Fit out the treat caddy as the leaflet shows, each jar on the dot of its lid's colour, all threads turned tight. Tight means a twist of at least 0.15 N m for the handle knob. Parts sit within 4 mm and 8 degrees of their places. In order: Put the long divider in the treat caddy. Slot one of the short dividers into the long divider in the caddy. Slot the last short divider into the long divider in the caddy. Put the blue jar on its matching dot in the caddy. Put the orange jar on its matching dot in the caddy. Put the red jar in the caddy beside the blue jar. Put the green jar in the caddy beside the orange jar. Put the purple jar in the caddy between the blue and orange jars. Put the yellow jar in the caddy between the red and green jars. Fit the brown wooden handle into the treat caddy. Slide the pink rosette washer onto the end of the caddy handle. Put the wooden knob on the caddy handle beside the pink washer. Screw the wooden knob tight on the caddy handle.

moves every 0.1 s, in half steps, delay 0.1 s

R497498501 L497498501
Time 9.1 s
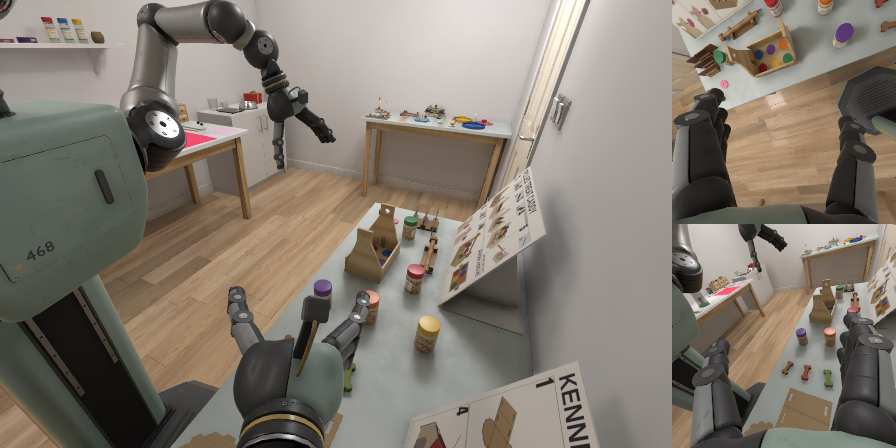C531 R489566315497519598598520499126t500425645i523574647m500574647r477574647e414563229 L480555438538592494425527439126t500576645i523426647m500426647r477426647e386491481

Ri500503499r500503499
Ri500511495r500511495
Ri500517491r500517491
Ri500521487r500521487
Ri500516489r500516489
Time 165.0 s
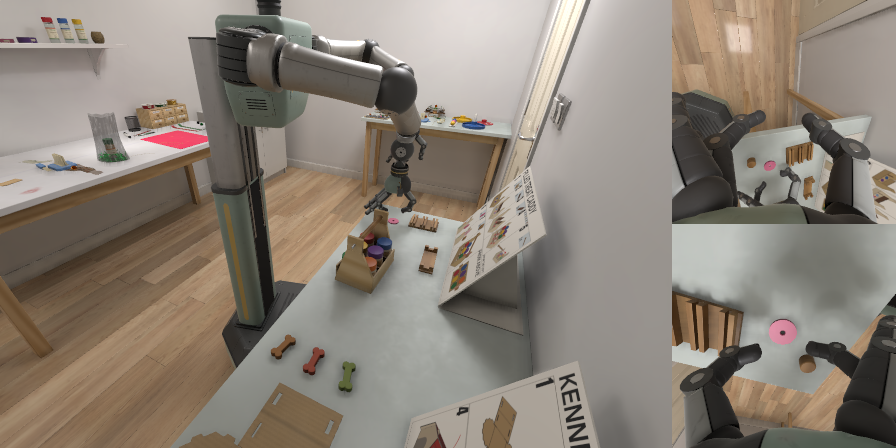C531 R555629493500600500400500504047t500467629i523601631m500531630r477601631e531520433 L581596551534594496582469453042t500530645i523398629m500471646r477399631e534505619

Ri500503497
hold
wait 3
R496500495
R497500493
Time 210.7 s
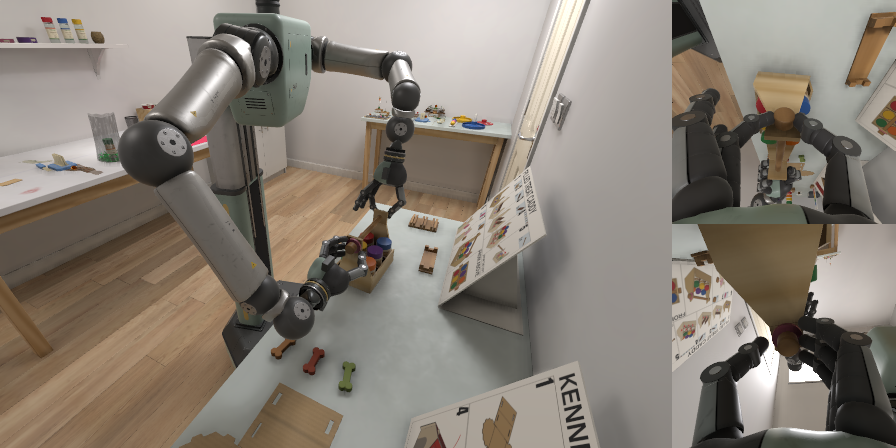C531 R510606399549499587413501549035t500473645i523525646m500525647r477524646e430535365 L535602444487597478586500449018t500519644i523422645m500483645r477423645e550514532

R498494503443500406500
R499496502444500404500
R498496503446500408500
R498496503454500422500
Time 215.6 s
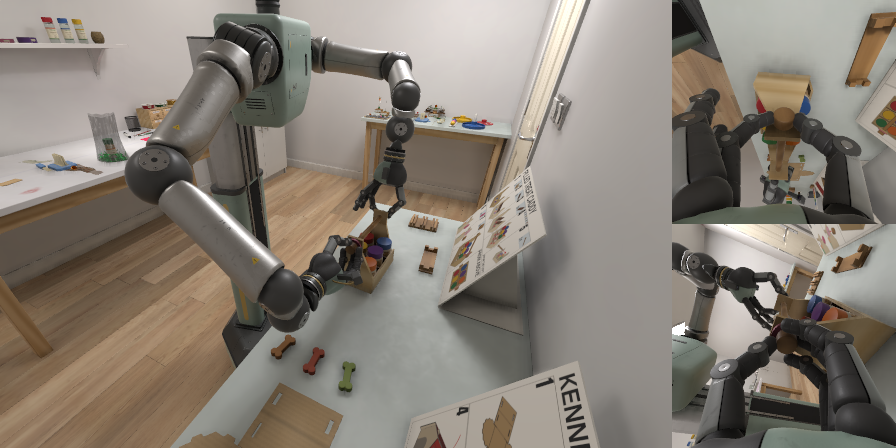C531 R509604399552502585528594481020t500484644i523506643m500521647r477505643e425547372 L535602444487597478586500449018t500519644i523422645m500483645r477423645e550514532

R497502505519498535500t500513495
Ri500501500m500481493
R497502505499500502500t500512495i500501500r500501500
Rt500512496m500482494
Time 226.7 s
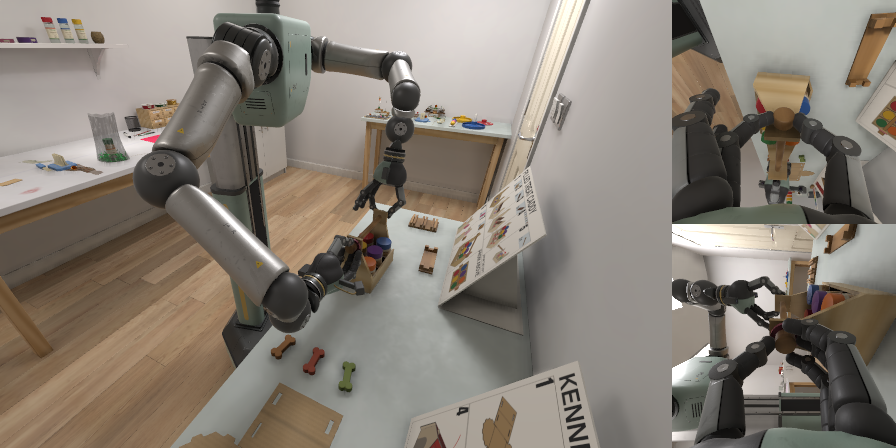C531 R509605399551503586511599491024t500481645i523508643m500522647r477508644e427549373 L535602444487597478586500449018t500518644i523422645m500483646r477423645e550514532

R497500505464500443500t500496500i500507501m500505500r500507501e485482493
R497498505450500418500t500493500i500512502m500507500r500513502
R494498506446500408500t500492500i500512503m500504500r500512502
R495498504445500406500t500495500i500510502m500501500r500509502
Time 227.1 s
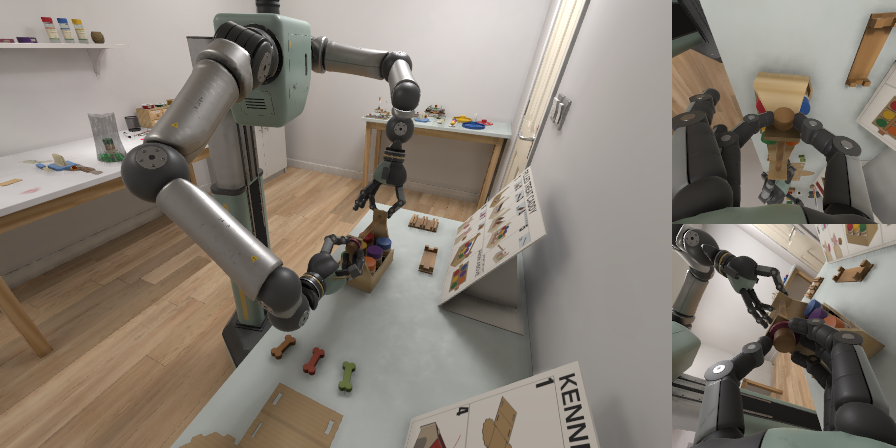C531 R509605399552503585555576464034t500476645i523517644m500527647r477517645e424546372 L535602444487597478586500449018t500518644i523422645m500483646r477423645e550514532

R496500502445500406500t500498500m500498499r500505501
R498500503444500404500m500497500r500503501
R498500503444502404500t500501500
R498500503444502407500
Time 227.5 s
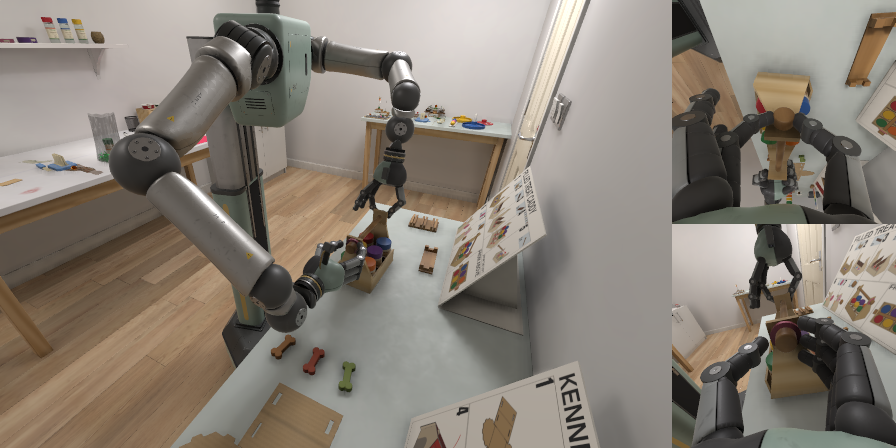C531 R508605400553501585585502447036t500472645i523524646m500526647r477524646e422542370 L535602444487597478586500449018t500518644i523422645m500483646r477423645e550514532

R496502502443500406500i500501501r500501500
R499502502443500406500
R500500500444500407500
R499500502444500407500
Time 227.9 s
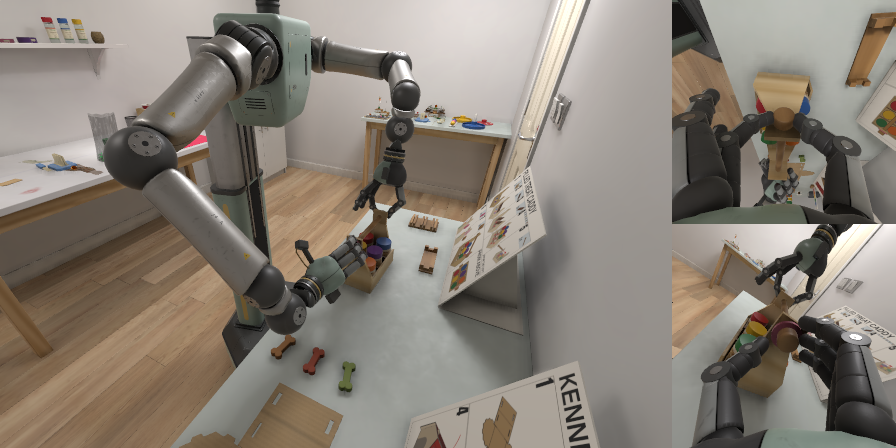C531 R508606400553499585558428463034t500473645i523525647m500525647r477525647e422539369 L535602444487597478586500449018t500518644i523422645m500483646r477423645e550514532

R502500501445500406500
R502500501444500404500
R502498501443500406500
R500498500443502406500
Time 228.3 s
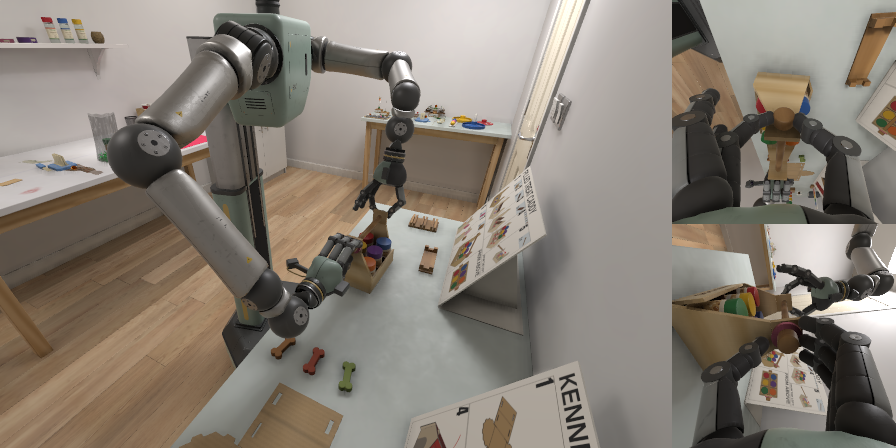C531 R509606399552497586492400502034t500473645i523525647m500525647r477525647e424537367 L535602444487597478586500449018t500518644i523422645m500483646r477423645e550514532

R500498500444500407500
R500498500444500407500
R502496501444500407500
R502496501444500404500
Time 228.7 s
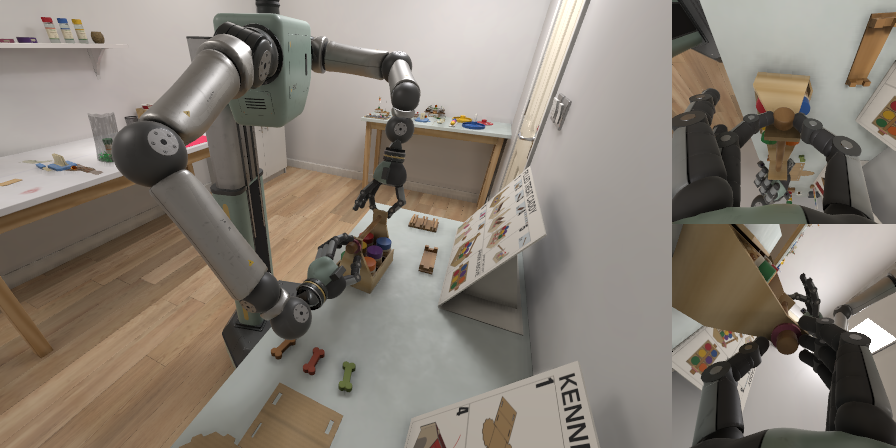C531 R509606399550498587431439538034t500473645i523525647m500525647r477525647e427536366 L535602444487597478586500449018t500518644i523422645m500483646r477423645e550514532

R502494501444500404500
R499494502444500407500
R499494502444500407500
R499496502444500407500
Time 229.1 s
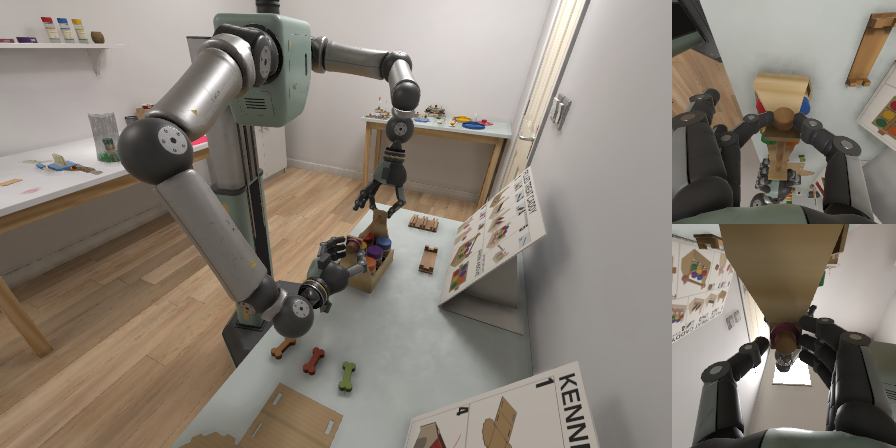C531 R509606399549500587414518548034t500473645i523525647m500525647r477525647e431535365 L535602444487597478586500449018t500518644i523422645m500483646r477423645e550514532

R498496503444500407500
R498494503446500408500
R498494503453500420500
R496496502463500438500
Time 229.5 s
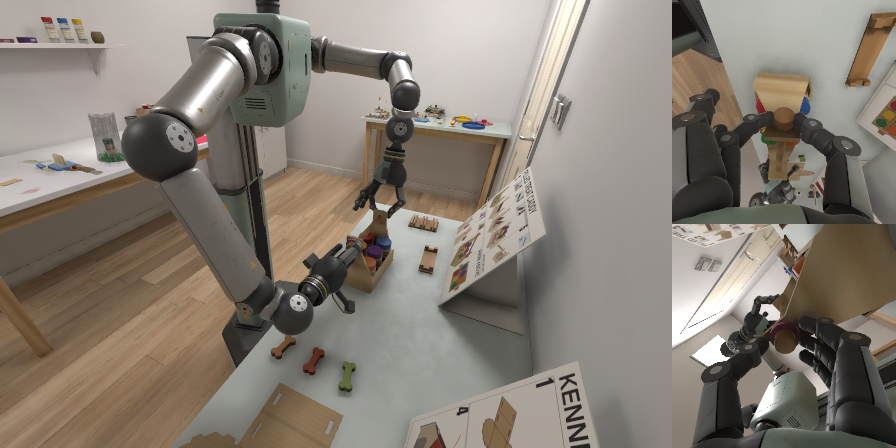C531 R509605399549502587451583526034t500473645i523525647m500525647r477525647e433533364 L535602444487597478586500449018t500518644i523422645m500483646r477423645e550514532

R498498503478500463500
R498498503488500481500
R499498502495500492500
R499498502498500496500
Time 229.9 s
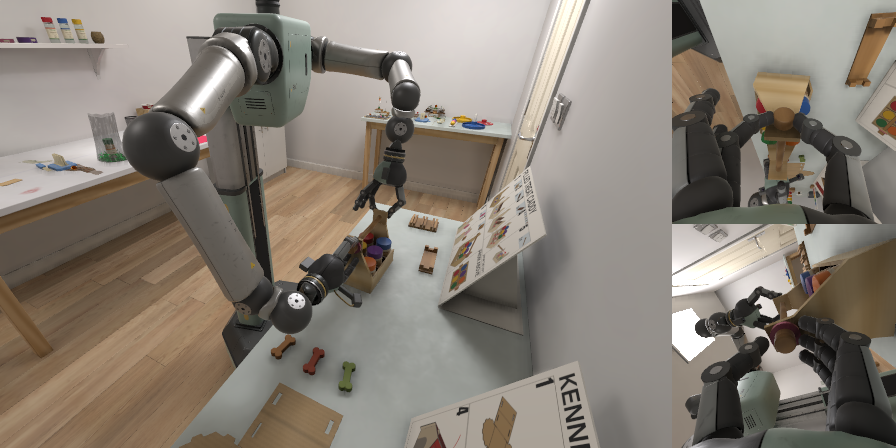C531 R509605399550502587474596512034t500473645i523525647m500525647r477525647e434532363 L535602444487597478586500449018t500518644i523422645m500483646r477423645e550514532

hold
R498498503
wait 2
R499498502501500503500t500502500i500497500m500497500r500498500
R499498502503500507500t500505500i500494500m500494500r500495500
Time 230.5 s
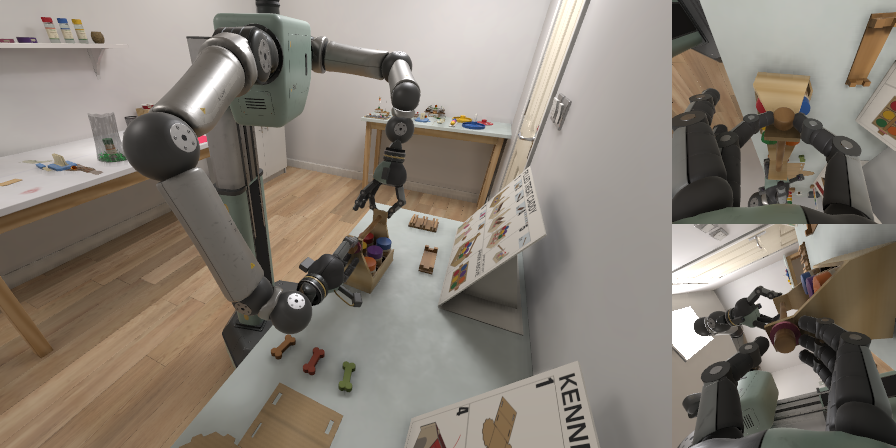C531 R509605399550502587475596512034t500473645i523525647m500525647r477525647e434532363 L535602444487597478586500449018t500518644i523422645m500483646r477423645e550514532

R499496502509500512500t500509500i500491500m500491500r500491500
R498496503514500523500i500494500m500494500r500495500
R499498502522500537500i500494500m500499500r500495500
R501500503530500551500t500501500i500499500m500497499r500499500
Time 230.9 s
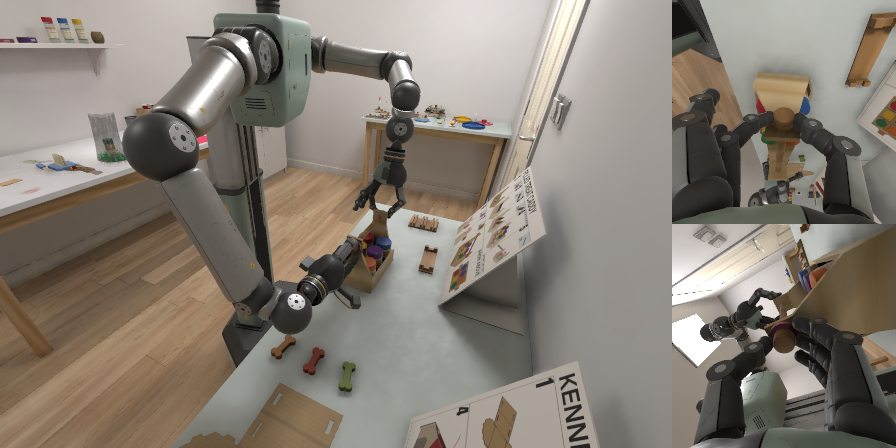C531 R509605399550502587465592518023t500479645i523518647m500520648r477518647e434532364 L535602444487597478586500449018t500518644i523422645m500483646r477423645e550514532

R501502503542500570500t500512495i500494497m500490496r500494498
R501502503551500585500t500522489i500489495m500483494r500489495
R499502502555500590500t500525488i500488495m500482494r500488495
R499502502554500592500m500481493
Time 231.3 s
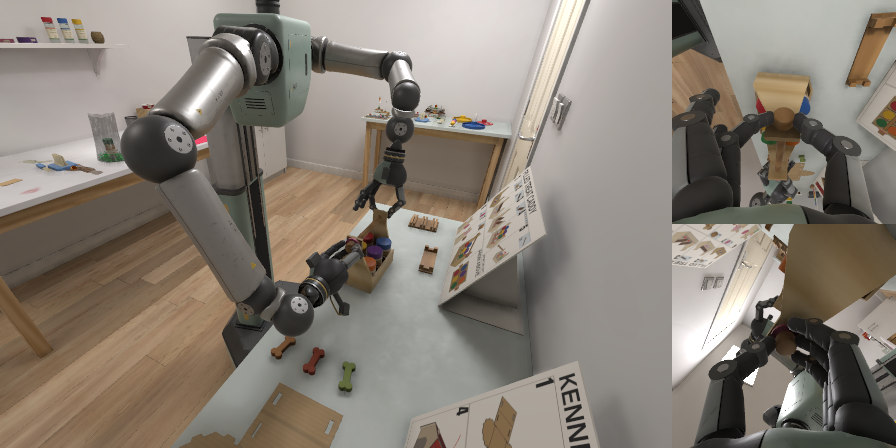C531 R510605399549500587422546543019t500484643i523509644m500521647r477510644e431535365 L535602444486597478586500449018t500518644i523422645m500483646r477423645e550514532

R496502502555500594500t500521489m500477491
R496500502554500592500t500520490i500497500m500474491r500494499
R496500502554500592500t500519491m500475491r500495499
R498500503556502593500t500518492i500500501
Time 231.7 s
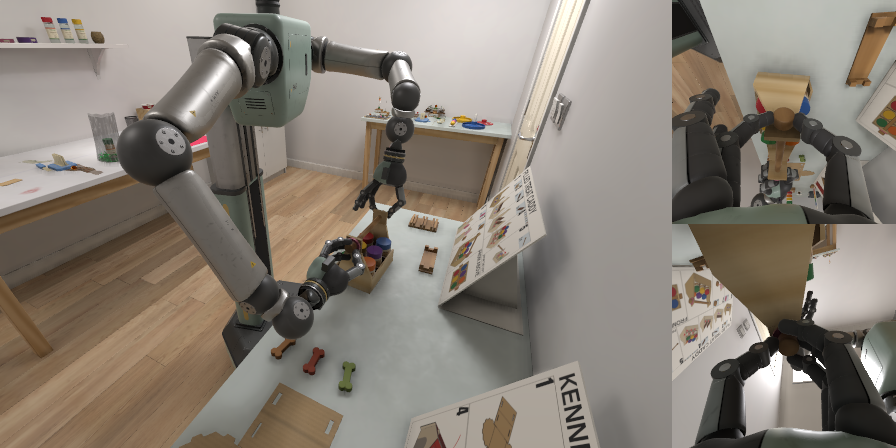C531 R509606399549499587415476547018t500486643i523503642m500522648r477509644e429535365 L535602444486597478586500449018t500518644i523422645m500483646r477423645e550514532

R498500503556502593500t500516493m500478492r500497499
R495498504556500593500t500514494i500502501m500481494r500498500
R495498504554500592500t500513495i500503501m500482495r500499500
R497498505554500592500t500510496i500504501m500483495r500500501
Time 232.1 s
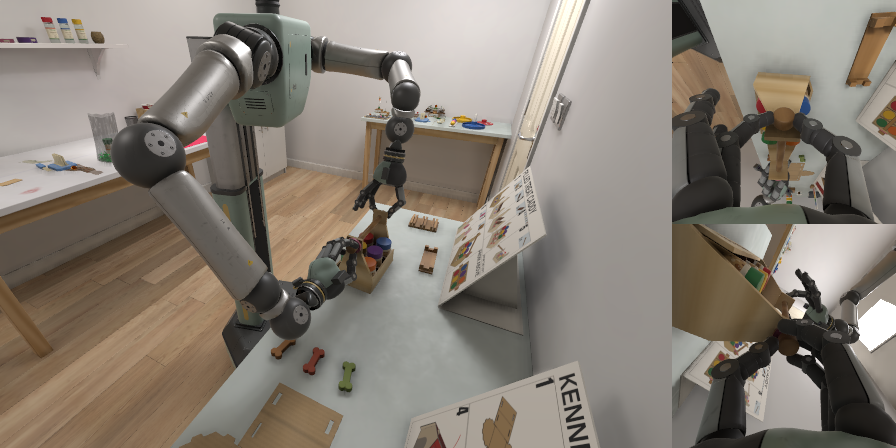C531 R509606399551497586457412522019t500486644i523503643m500522648r477509644e426537367 L535602444487597478586500449018t500518644i523422645m500483646r477423645e550514532

R498498503556500593500m500481494r500499500
R498496503554500592500t500509496m500482495r500499500
R498496503554500592500m500484495r500499499
R498498503555498594500t500508497i500501501m500483495e498504503
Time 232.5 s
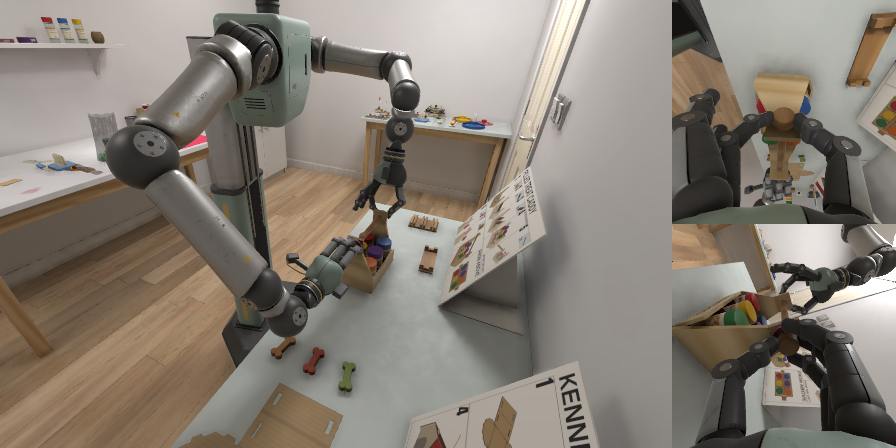C531 R508606400553498585534409476019t500486644i523507644m500523648r477510645e422539369 L535602444487597478586500449018t500518644i523422645m500483646r477423645e550514532

R498498503554498592500m500482494r500500499
R498498503555500594500t500507497
R498500503555500594500
R498502503555500594500
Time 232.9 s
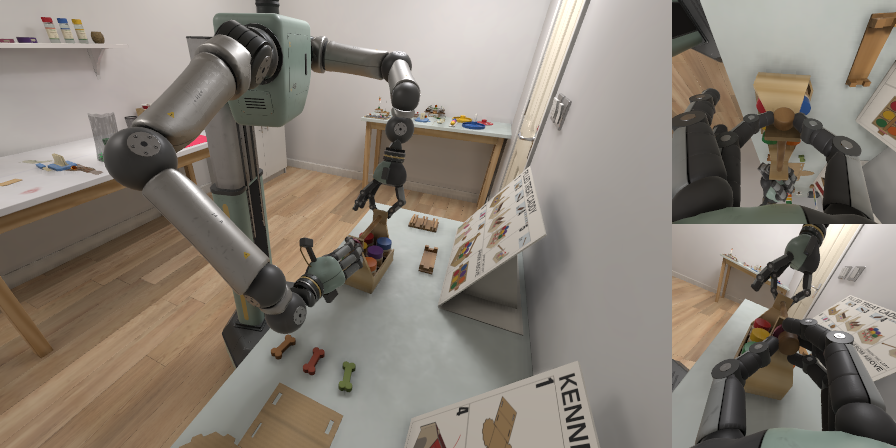C531 R508605400554499584580468449020t500486644i523508645m500523648r477510644e421540370 L535602444487597478586500449018t500518644i523422645m500483646r477423645e550514532

R498502503555500594500m500480493r500499500e505514503
R498502503553500593500
R498504503555500594500t500509496i500499499m500480493r500498500
R498504503556500593500t500511496
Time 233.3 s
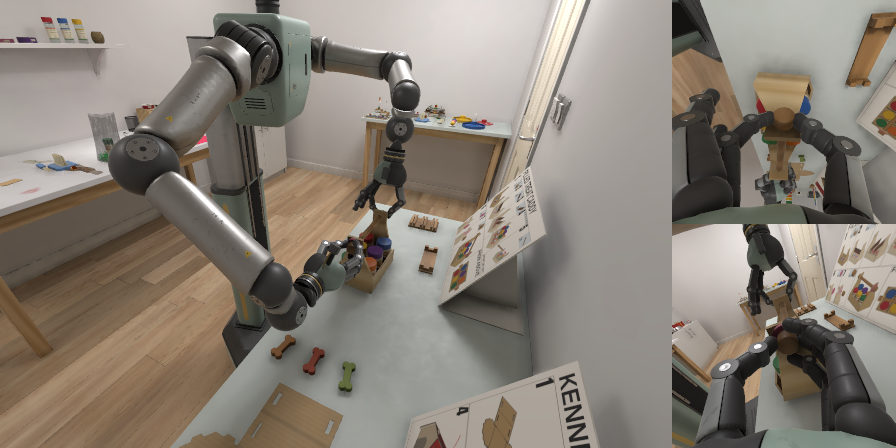C531 R509604399553501585578538450020t500484644i523508645m500522648r477510644e421543371 L535602444486597478586500449018t500518644i523422645m500483646r477423645e550514532

R498504503556498593500t500513495i500498499r500498499
R497504505552498591500t500514494m500481493r500498499
R499504506544498578500m500481494
R499502506535498561500m500482494r500499500
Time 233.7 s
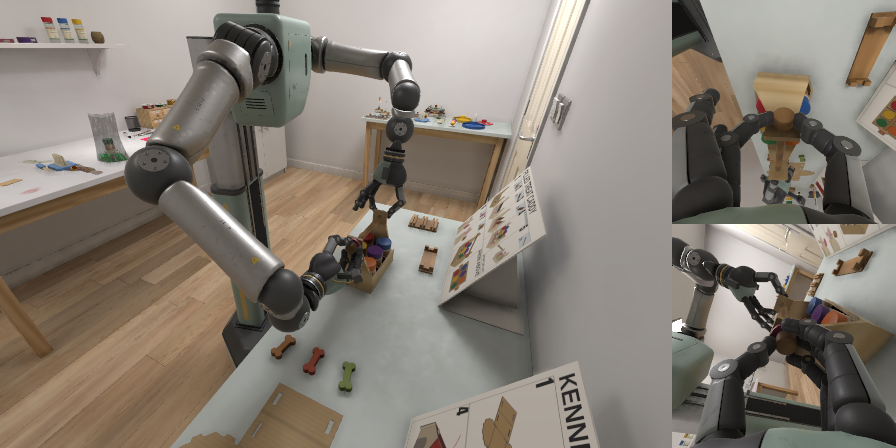C531 R509604399552502585530593480020t500483644i523506644m500520647r477508644e425548372 L535602444486597478586500449018t500518644i523422645m500483646r477423645e550514532

R497502505520500533500
R499502506505500510500
hold
hold
